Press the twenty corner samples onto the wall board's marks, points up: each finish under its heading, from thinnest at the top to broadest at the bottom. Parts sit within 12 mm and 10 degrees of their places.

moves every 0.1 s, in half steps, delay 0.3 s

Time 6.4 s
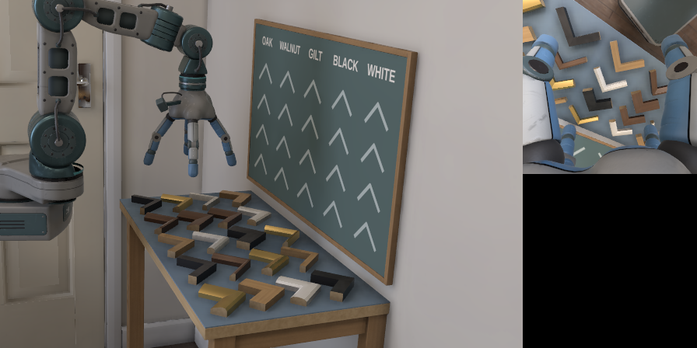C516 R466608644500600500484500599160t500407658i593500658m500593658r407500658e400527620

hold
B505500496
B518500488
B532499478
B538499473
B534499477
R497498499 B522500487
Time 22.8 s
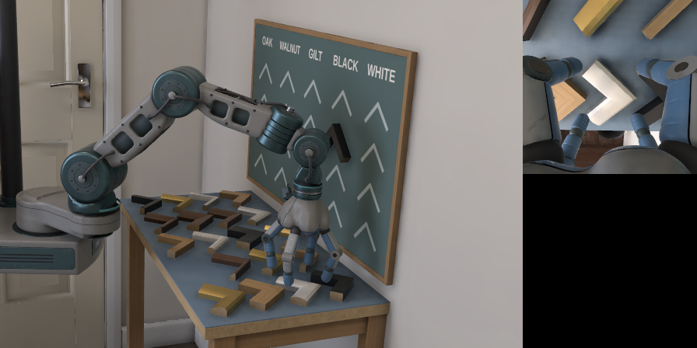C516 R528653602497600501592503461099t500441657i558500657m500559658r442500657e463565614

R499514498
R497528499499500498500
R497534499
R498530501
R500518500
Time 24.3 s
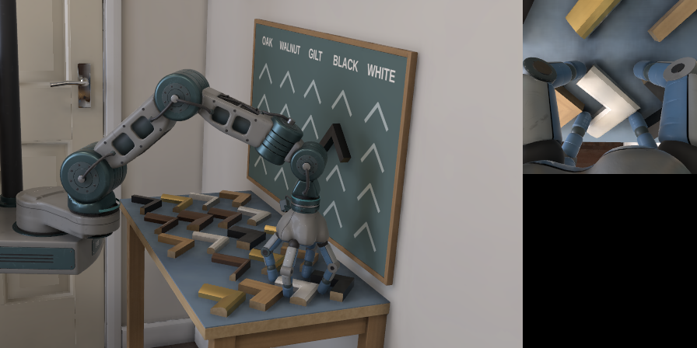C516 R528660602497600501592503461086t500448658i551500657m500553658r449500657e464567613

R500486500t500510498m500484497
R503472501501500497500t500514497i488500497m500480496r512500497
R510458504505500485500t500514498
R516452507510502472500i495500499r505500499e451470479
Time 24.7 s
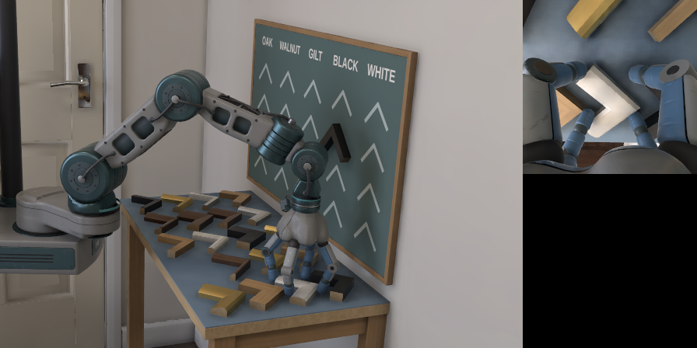C516 R528660602497600501592503461085t500448657i542500656m500552658r458500656e464567613

R518446508514502464500t500513498
R519448510516500464500
R520456511517500463500
R517464510517500463500
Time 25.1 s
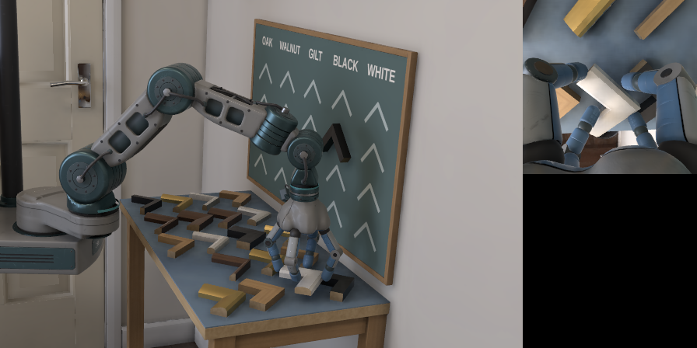C516 R530653603507600504592495460084t500449657i533500654m500553658r467500654e459563612

R516474509517500461500
R517484510515500462500
R516490509516500464500
R513494506516500464500
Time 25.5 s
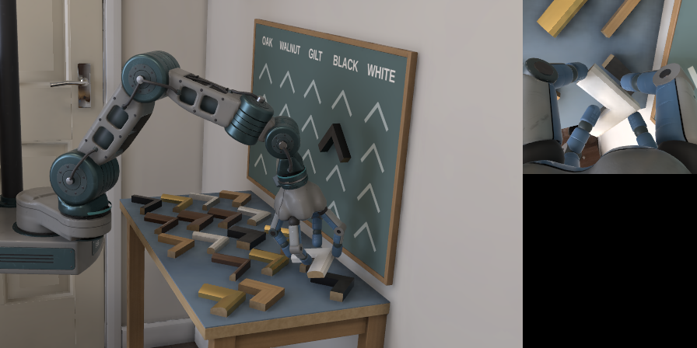C516 R535642605536592516587473458084t500449657i532500654m500553658r468500654e445556607

R511496506517500461500
R512498508517500461500
R511498506515500462500
R509498507515498462500
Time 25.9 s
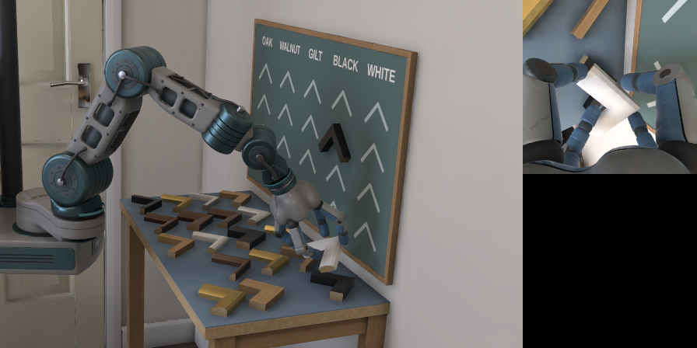C516 R539640607559577525577456454084t500449657i532500654m500553658r468500654e440555603

R507496506515498462500
R508496503515500462500
R509496505515500462500
R512496508517500463500
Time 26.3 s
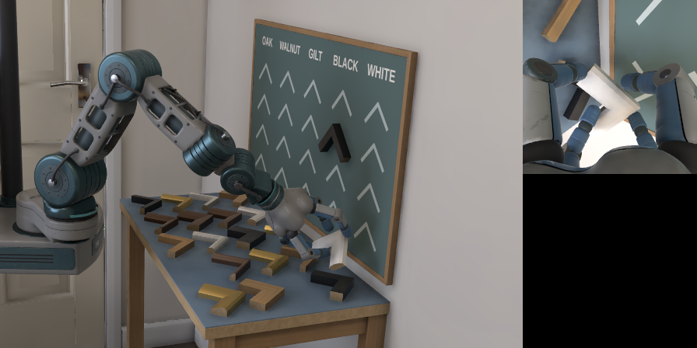C516 R542639609577555532563442449084t500449657i532500654m500553658r468500654e440558597

R516494509517500463500
R523496510515500462500
R534498514515500462500
R537502517514500464500
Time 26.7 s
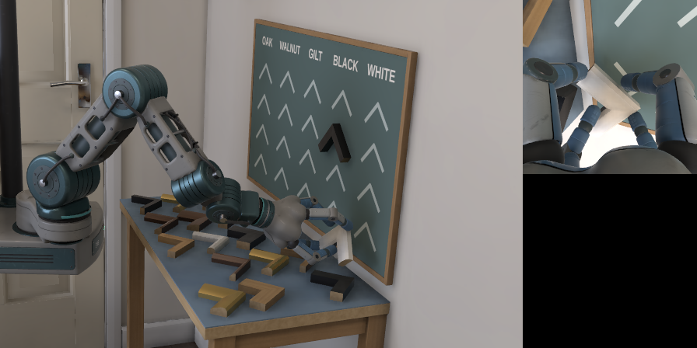C516 R544637611587533536549434443084t500449657i532500654m500553658r468500654e444564592

R524502512510500477500
hold
R501498502
hold
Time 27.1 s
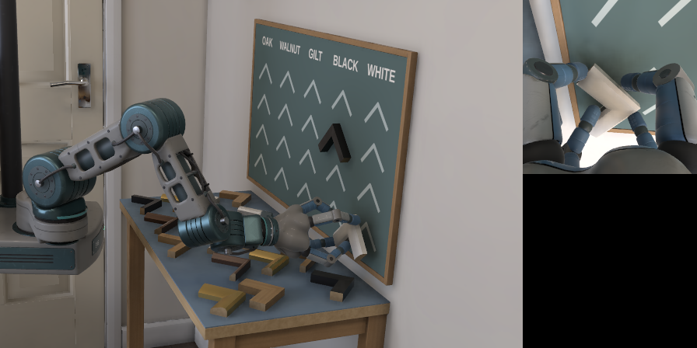C516 R551636614593503538529429435084t500449657i532500654m500553658r468500654e455583586

R501502502
hold
hold
R499500498
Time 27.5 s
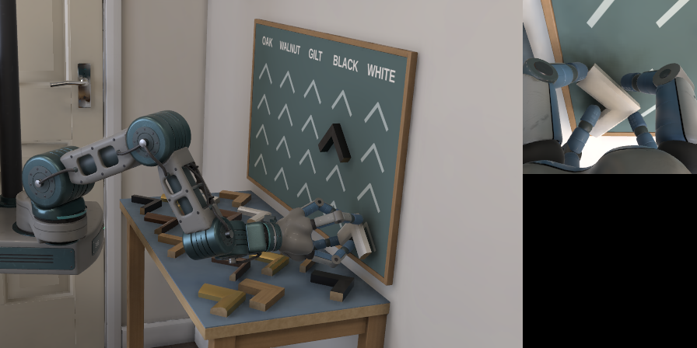C516 R552636614593501538527430435084t500449657i532500654m500553658r468500654e456584586

hold
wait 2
R515500509500502500500
R528500515500504500500
R531500518
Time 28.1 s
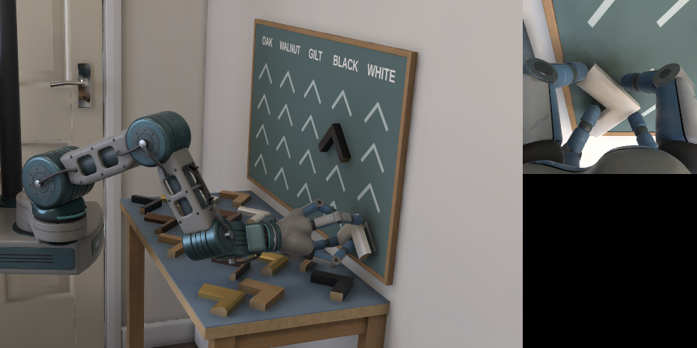C516 R552636614593501538528430435084t500449657i532500654m500553658r468500654e456584586

R523500510
R512500504
hold
hold
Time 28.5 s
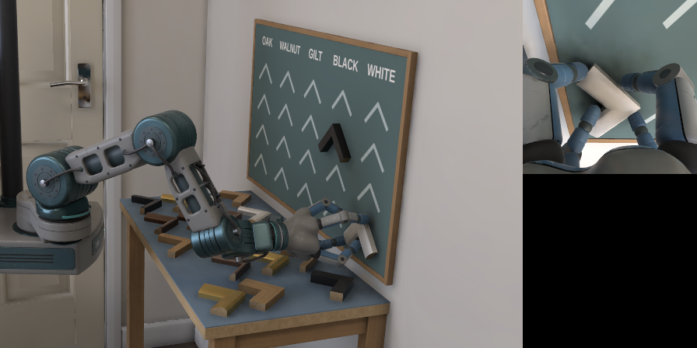C516 R557636616593501537527430434084t500449657i532500654m500552658r468500654e459584589

Rt500507499m500490499
R504502500t500501500m500501500
Rt500498500i502500500m500502500r498500500
R499500498t500496500i505500500m500504500r495500500
R482500492t500489500i518500502m500510500r482500502
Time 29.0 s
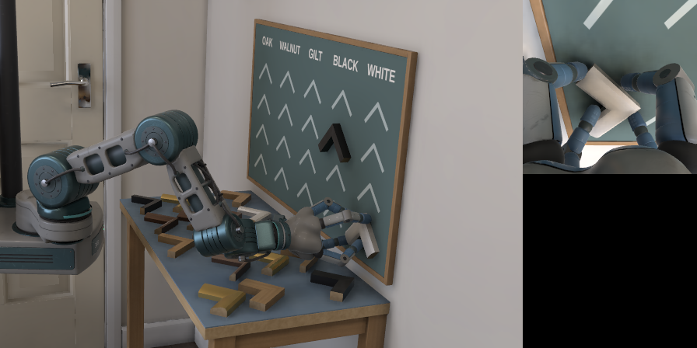C516 R557636616593501536526430434085t500448657i532500654m500553658r468500654e459584589

R462500487499500503500t500488500i522500503m500510500r478500503
R449496490493500516500t500495500i519500502m500504500r481500502
R446494500488498529500t500502500i512500501m500498500r488500501
R448498510484498535500
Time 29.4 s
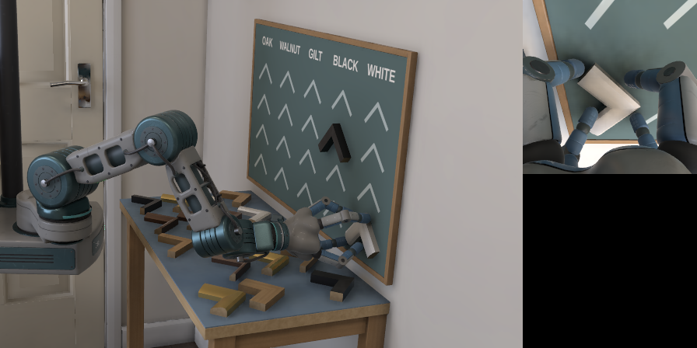C516 R553636615593502536527429434103t500439657i546500656m500561658r454500656e457583588

R452504515484498536500t500503500
R456506520485498538500i502500500r498500500
R456506520483498539500
R454508521483498539500e438444551
